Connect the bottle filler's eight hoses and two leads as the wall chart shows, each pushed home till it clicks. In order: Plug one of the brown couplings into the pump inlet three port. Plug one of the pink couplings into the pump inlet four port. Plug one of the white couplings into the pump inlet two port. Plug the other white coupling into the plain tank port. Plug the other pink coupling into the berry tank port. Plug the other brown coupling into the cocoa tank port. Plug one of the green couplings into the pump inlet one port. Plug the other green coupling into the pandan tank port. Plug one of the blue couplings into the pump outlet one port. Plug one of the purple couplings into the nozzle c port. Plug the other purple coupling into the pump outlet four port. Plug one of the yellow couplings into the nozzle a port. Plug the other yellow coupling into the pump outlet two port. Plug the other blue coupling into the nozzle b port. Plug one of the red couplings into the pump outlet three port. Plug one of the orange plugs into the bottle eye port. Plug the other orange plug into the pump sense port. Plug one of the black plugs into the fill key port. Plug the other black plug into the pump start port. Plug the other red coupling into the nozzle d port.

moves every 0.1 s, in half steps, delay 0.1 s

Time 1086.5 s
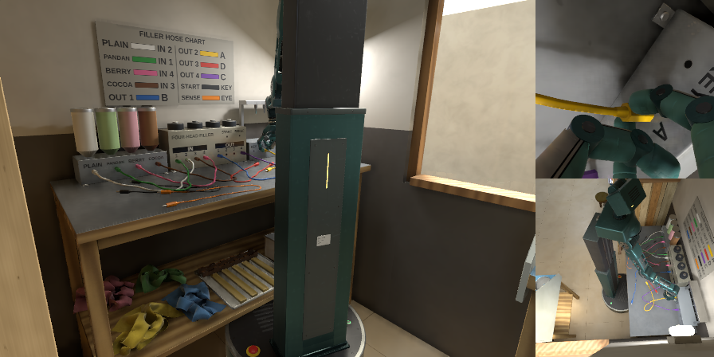C515 R499566630467586539445449566022t500529606i511507648m487508649e515491556

R481494527504498502500
R479494525519498485500
R479494525514500489500
R481494523504500502500
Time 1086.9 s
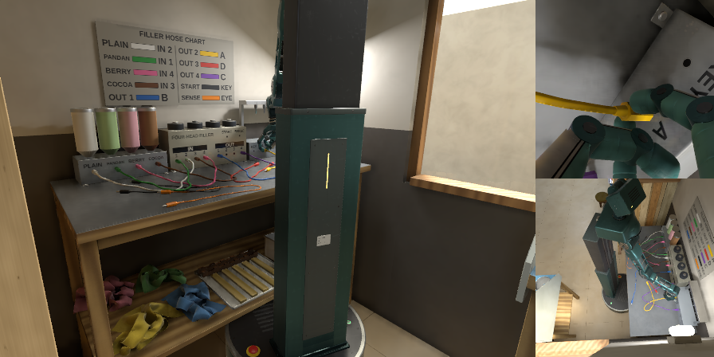C515 R499565631468586540444449565021t500529606i512507648m487507649e515491557

R487496518
R494496512
R498498506
R500500502
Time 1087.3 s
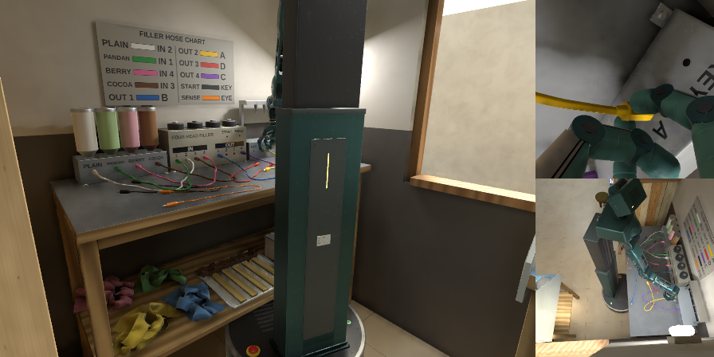C515 R499565630466585540445448565022t500529606i512507648m487507649e515492556

R500500502
R500500502
hold
hold
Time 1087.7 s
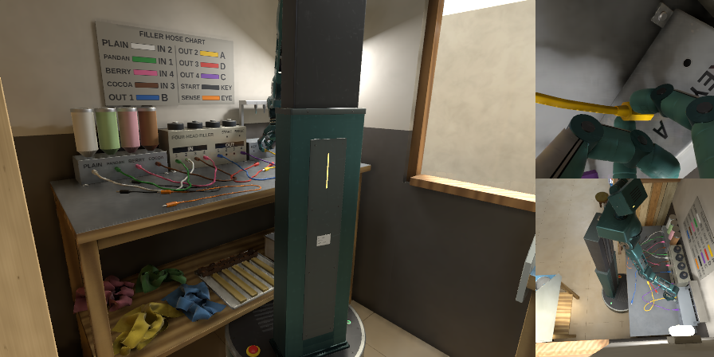C515 R499565630466585541445447565022t500529606i512507649m487507649e516492555

hold
Ri482489488m519489488
Ri512507498m488507498
R500500502i511506498m489506498
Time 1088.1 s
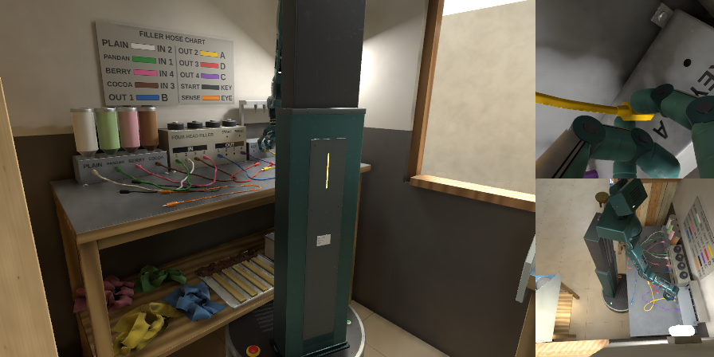C515 R499565630466585541445447565022t500529606i512507649m487508649e516492554

Ri511506497m489506497
Ri509505501m492505501
Ri502501504m499501504
Ri497498505m503498505
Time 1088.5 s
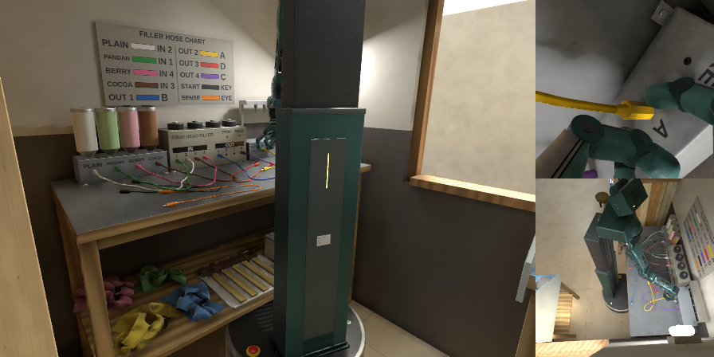C515 R499565631466585541445447565041t500529606i524514647m475514647e516492555

Ri496497505
Rm504498502
Ri498499501
hold
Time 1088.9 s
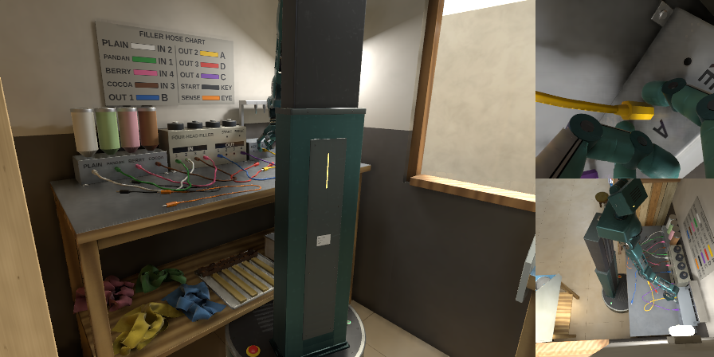C515 R499565631466585541445447565035t500529606i521512653m479512652e516492555

hold
R507480486506494506500
R513460468512486510500
R516454447510466510500
R511456428504444506500
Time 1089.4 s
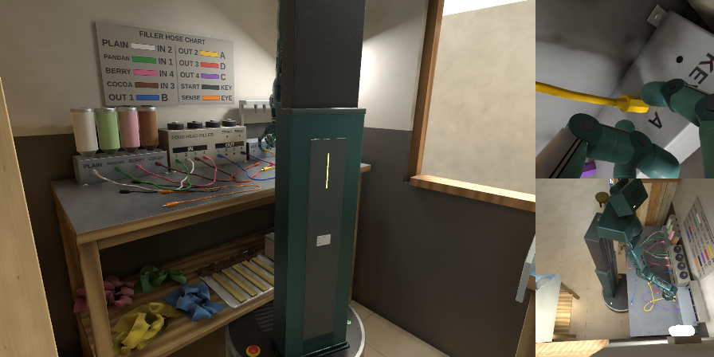C515 R500561628461582542444443560034t500529606i521512652m480512652e518495548

R505464420500430500500
R501474420498424498500
R499484422498422498500
R499492420500422498500
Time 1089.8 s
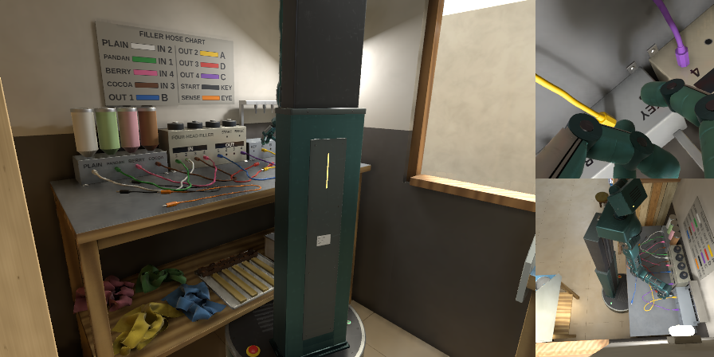C515 R501553610444581520424441526034t500529606i521512652m480512652e520498538

R497498418500422498500
R495506418500422496500
R491514420502422492500
R489522420504424488500
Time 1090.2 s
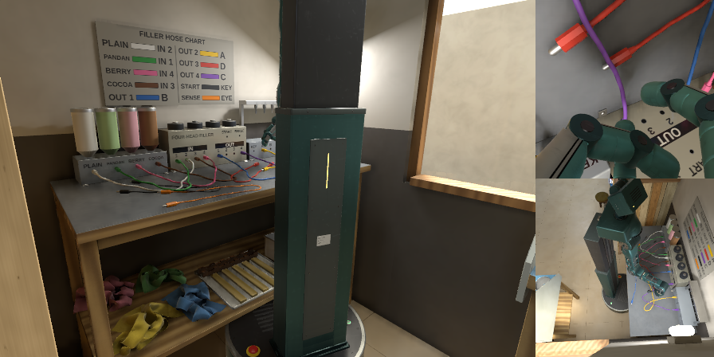C515 R501553592444582486421443480034t500529606i521512652m480512652e520500530

R489530422509426486500
R489534424513430484500
R492530438512446488500
R496522456510462492500
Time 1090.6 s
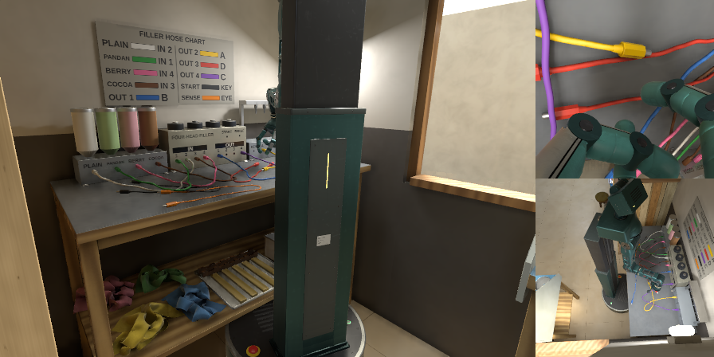C515 R499559574468588466439453436034t500529606i521512652m480512652e520501518

R497510478504482496500
R498504494500494500500
hold
hold
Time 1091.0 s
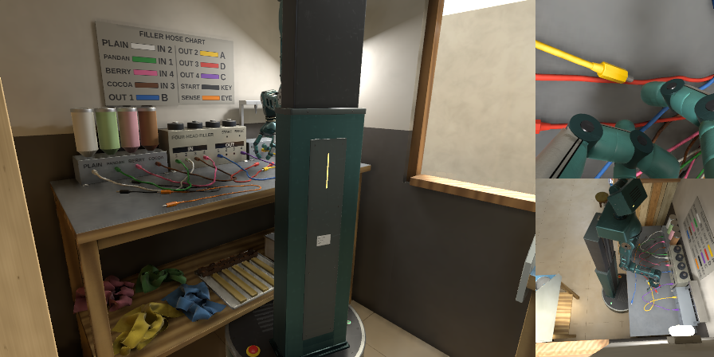C515 R499562568477591465450458424034t500529606i521512652m480512652e521501512

R515510515500502500500
R531522527
R539528535500504500500
R541532540
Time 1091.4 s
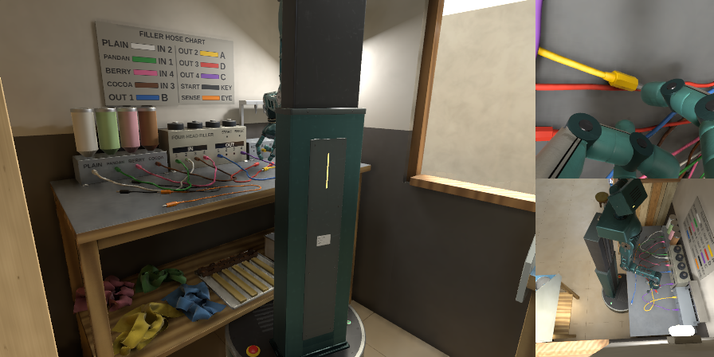C515 R502564571477591465450458425034t500529606i521512652m480512652e521501514

R533536533
R521536521
R504526502
R490514490502502500500
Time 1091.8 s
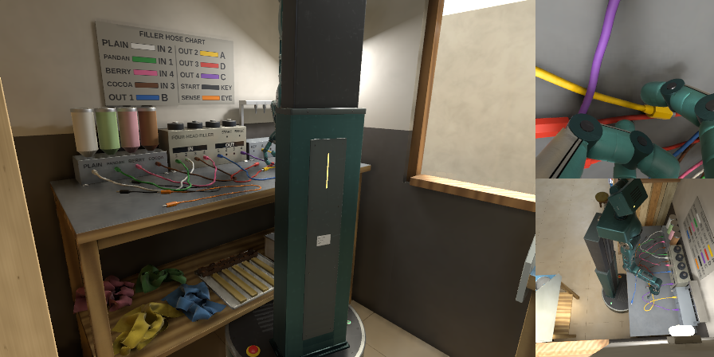C515 R509572578476590465449457425034t500529606i521512652m480512652e520501520

R481508481
R479502479
R479500479
R481500479
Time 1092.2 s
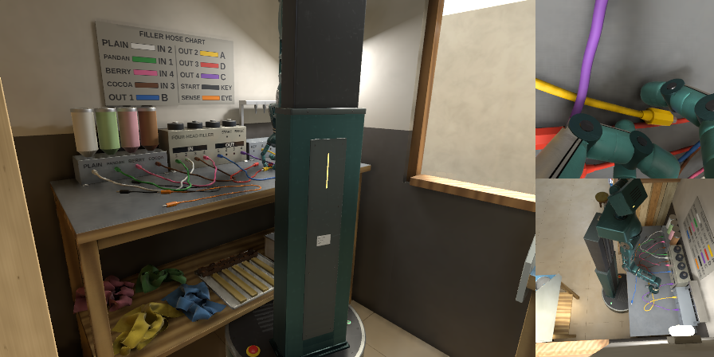C515 R506574575476591466448458425034t500529606i521512652m480512652e520501517

R483500483
R487500485
R492498492
hold
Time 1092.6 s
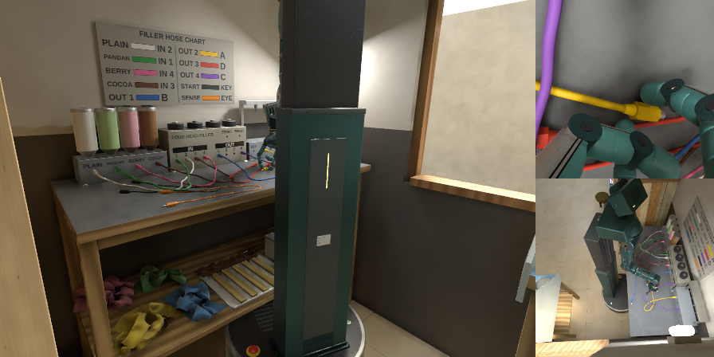C515 R502574571476591466448458425034t500529606i521512652m480512652e520501514

hold
hold
Ri485491497m517490496
Ri477487487m523487487
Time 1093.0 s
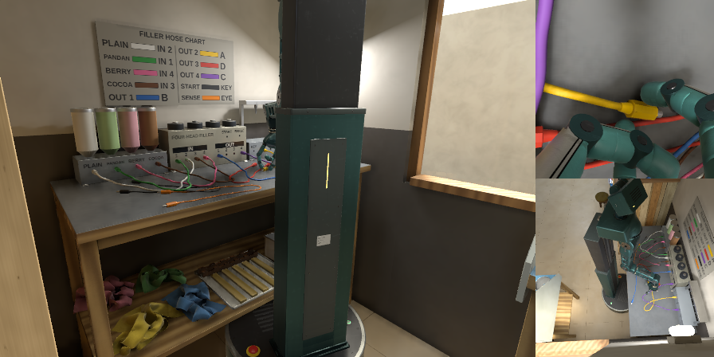C515 R502574571476591466448458425034t500529606i521512652m480512652e521501514

Ri477487486m523487486
Ri478487484m522487484
R500502500i478487484m522487484
hold
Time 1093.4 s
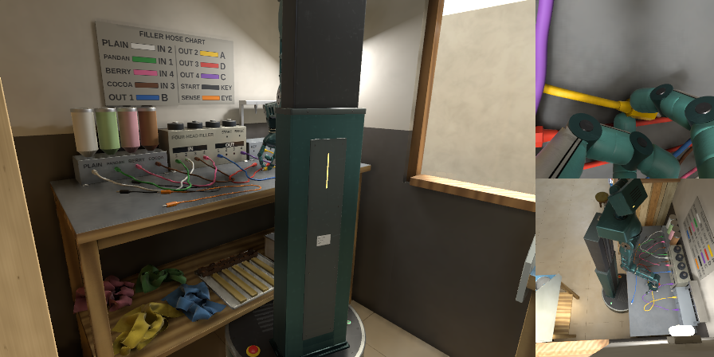C515 R502574571476591466448458425021t500529606i512507650m488507650e521501514

hold
hold
hold
R500476500498500500500
R498452500496502502500
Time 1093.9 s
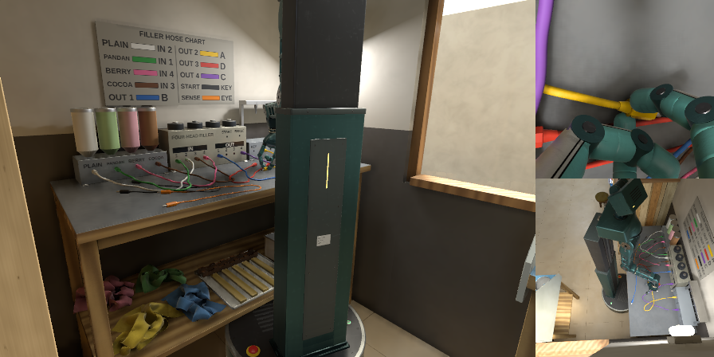C515 R502573570476591465448458426021t500529606i512507650m489507650e521501514

R490436504492510506500
R482430507490524510500
R467434515488542512500
R453448518485558515500
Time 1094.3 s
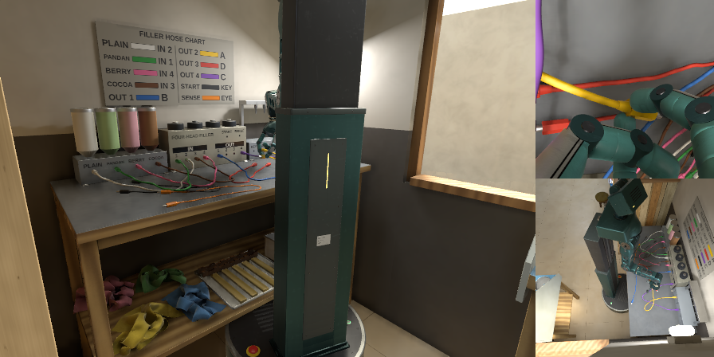C515 R498559572466587464441451435021t500529606i512507650m489507650e520501515

R445464522487568514500
R441478520492572510500
R437490518498572504500
R437502516500572500500
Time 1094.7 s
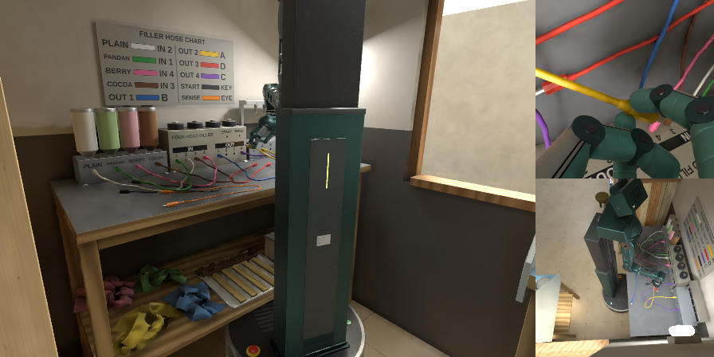C515 R486552577445581482423442475021t500529606i512507650m489507650e519501519

R435510518500572494500
R435518518498570490500
R439522520499568486500
R447524520497564486500
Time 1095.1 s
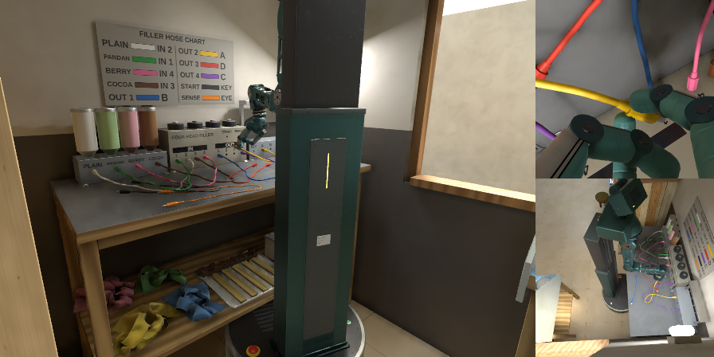C515 R472555581448585511417447518021t500529606i512507650m489507650e519501519

R463520521496558490500
R479516521496550496500
R487512520498544498500
R489512520498542498500
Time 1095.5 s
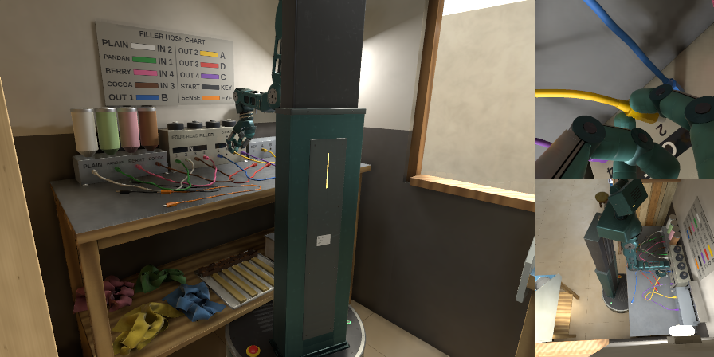C515 R465559586462588527428453551021t500529606i512507650m489507650e514500525

R489510518498538500500
R489508516498532500500
R494506508498518500500
R498502504
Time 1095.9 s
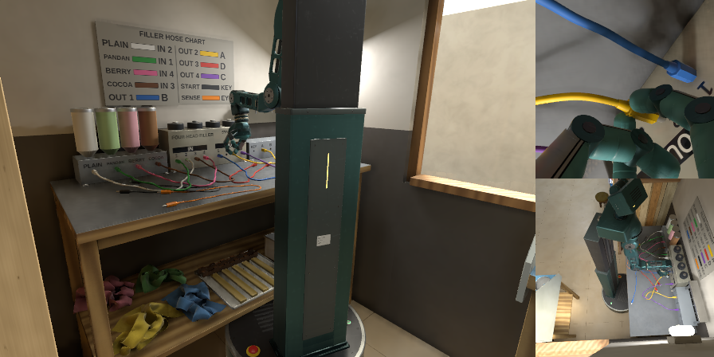C515 R463561589471589535443455569021t500529606i512507650m489507650e510499529

hold
hold
hold
R500500500500500498500
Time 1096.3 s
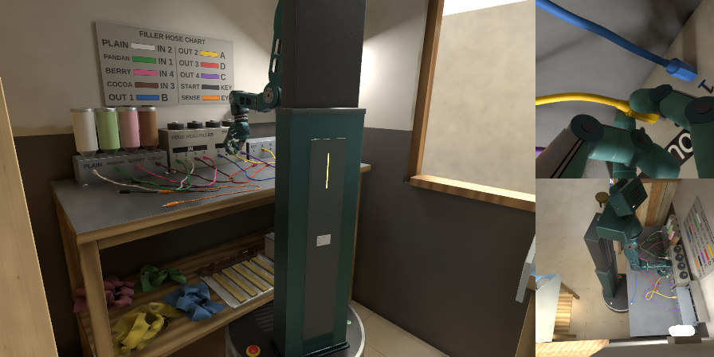C515 R463561590471589535444455569021t500529606i512507650m489507650e510499530

R496506504492500494500
R492512510486502487500
R492514512483502485500
R492514512483500485500
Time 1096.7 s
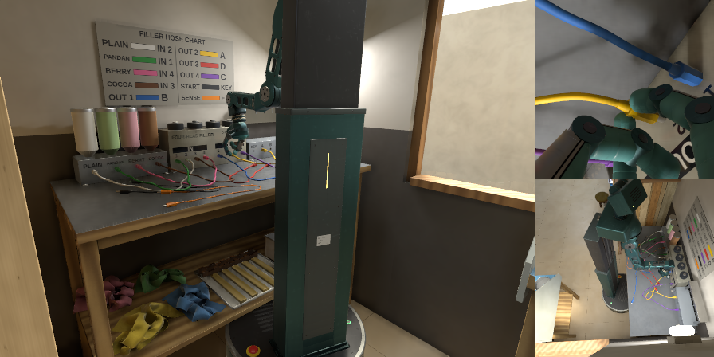C515 R462563591477593529442463572021t500529606i512507650m489507650e507498534

R494508510488500492500
R494500506
R496498504
R496500504
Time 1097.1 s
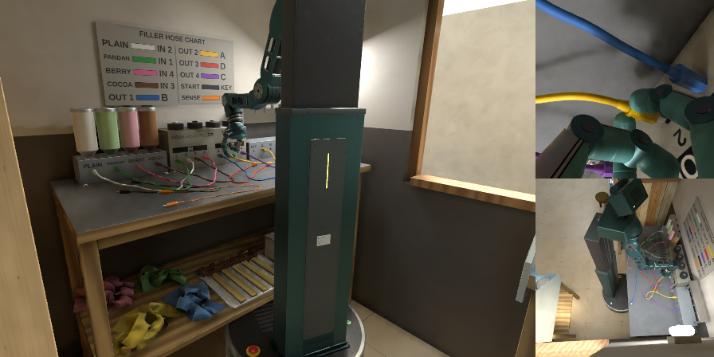C515 R461565592482596522440471575021t500529606i512507650m489507650e501495541

R496500506
R494498508
R496498508494500508500
R498496508490500512500
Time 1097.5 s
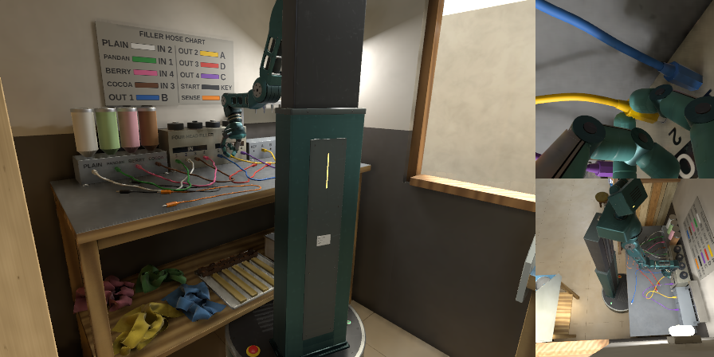C515 R460565593482596522440471575021t500529606i512507650m489507650e500495542

R496494506498500504500
R494494506508502492500
R492496506510502492500
R494496506506500496500
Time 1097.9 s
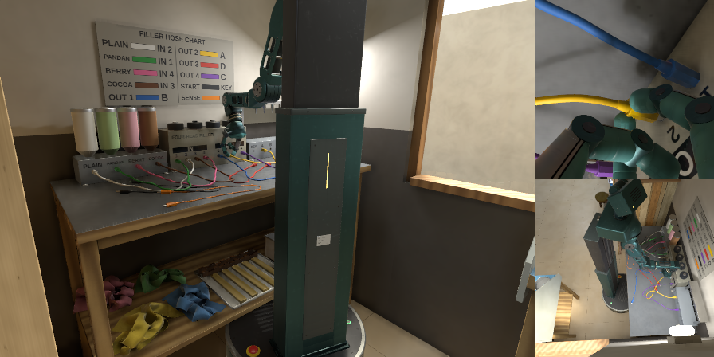C515 R460564594482596521440472575021t500529606i512507650m489507650e500494543

hold
hold
hold
R496498506
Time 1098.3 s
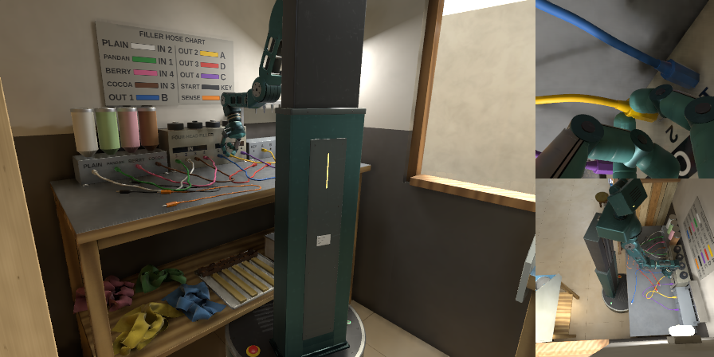C515 R460564594483596522440472575021t500529606i512507650m489507650e499494543

hold
hold
hold
hold
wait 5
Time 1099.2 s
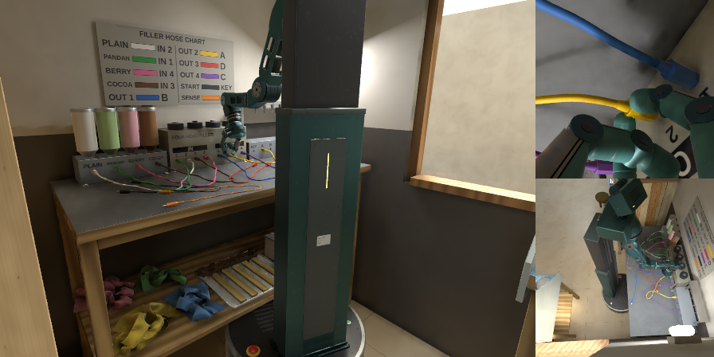C515 R460564594483596522440472575021t500529606i512507650m489507650e499494543

hold
R494498512494500510500
R491498516489500516500
R487496514506500496500
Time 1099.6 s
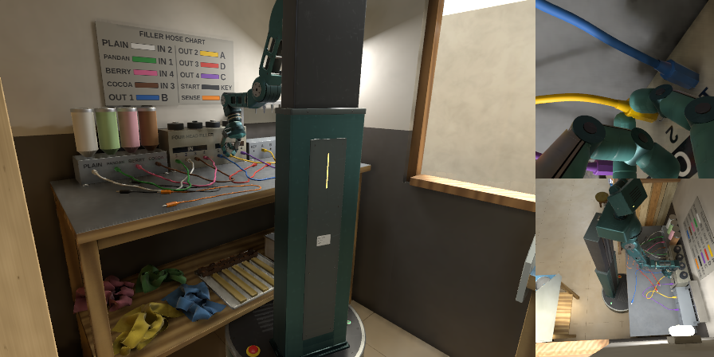C515 R460564594481596520440472575021t500529606i512507650m489507650e500494544

R486498509523500477500
R488496512514502489500
R490496512498502508500
R496496510496500512500
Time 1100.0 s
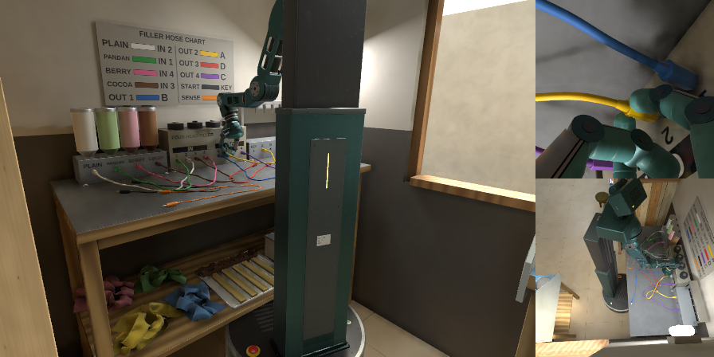C515 R459564594487596525439472574021t500529606i512507650m489507650e497493544

R500498506
R500498504
hold
hold
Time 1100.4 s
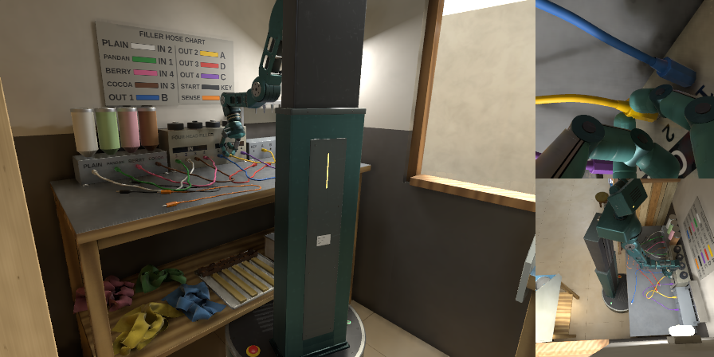C515 R459564595482596522440471575021t500529606i512507650m489507650e499494544

hold
R498498504i511506499m489506499
Ri511506498m489506498
Ri511506498m489506498
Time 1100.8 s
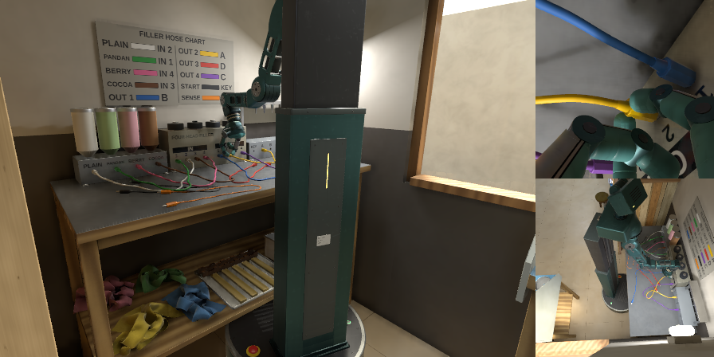C515 R459564595483596523440471575021t500529606i512507649m488507649e499494544

Ri510506501m490506501
Ri502501503m497502503
Ri499499504m501499504
Ri496498503m504498503
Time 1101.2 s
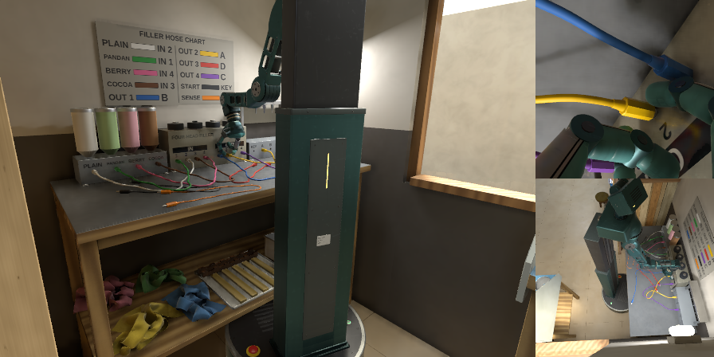C515 R459564595482596523440471575040t500529606i525514649m476514649e499494544

Ri497498502
Rm502499501
hold
hold
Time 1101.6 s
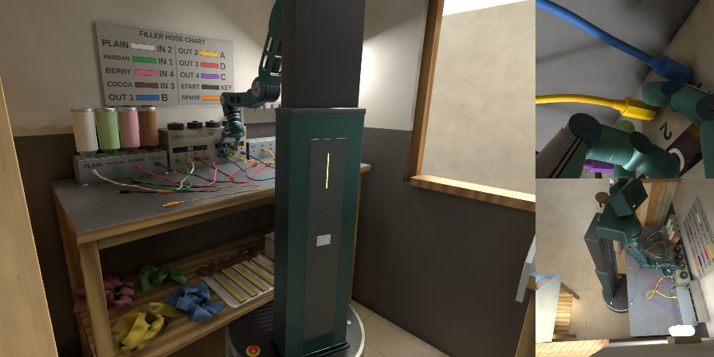C515 R459564595482596523440471575035t500529606i521512652m479512652e499494544

R506504492506500506500
R513506486512498510500
R517506483514498513500
R515504485514498511500
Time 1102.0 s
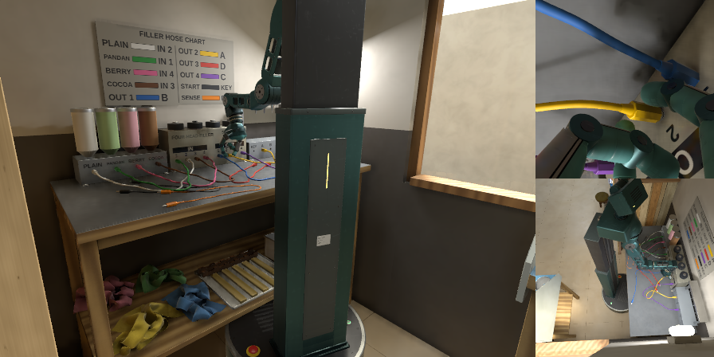C515 R460565593477593528441464572035t500529606i521512652m479512652e502496539

R508504490508498506500
R502502498
R500500502
hold
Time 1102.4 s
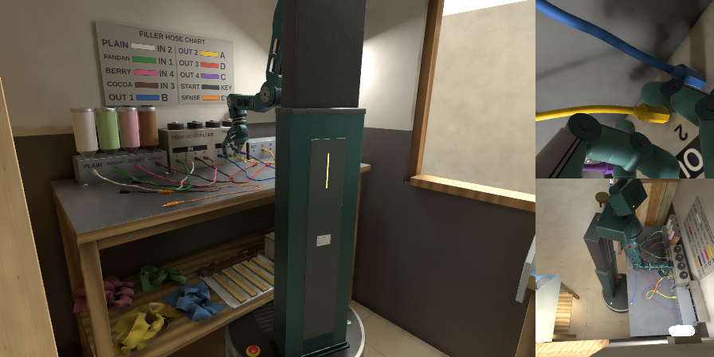C515 R462565592473591532442458570035t500529606i521512652m479512652e507498534

Ri491495500m508495500
Ri484490496m516490496
Ri483490495m517490495
Ri487493495m513492495
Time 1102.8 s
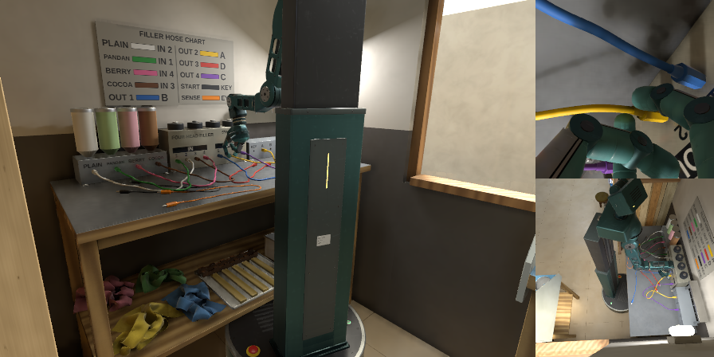C515 R462565592473591532442458570019t500529606i511506651m489506651e507498534

Ri486492493m515491492
Ri483490491m518490490
Ri484491491
hold
